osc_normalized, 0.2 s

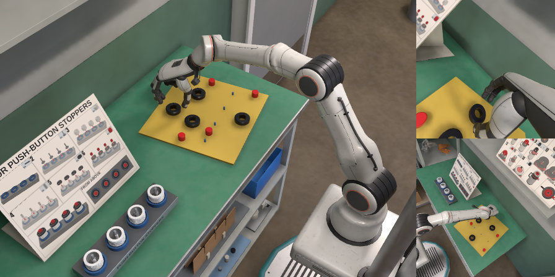R 808 -54 64, 3 1 -100, 96 27 3, 69, tips 21 21 177, 34 111 178, 9 112 178, -14 57 94, -30 56 84. Base. Camera 15 884 1201, 38 -56 -74, -83 -56 0

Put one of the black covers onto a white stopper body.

[0.000, -0.001, -0.028, 0.000, 0.000, 0.000, -0.01, 0.000, 0.000, 0.000, 0.000, 0.000, 0.000, 0.000, 0.000, 0.000, 0.000, 0.000, 0.000, 0.000, 0.000, 0.000, 0.000, 0.000, 0.000]
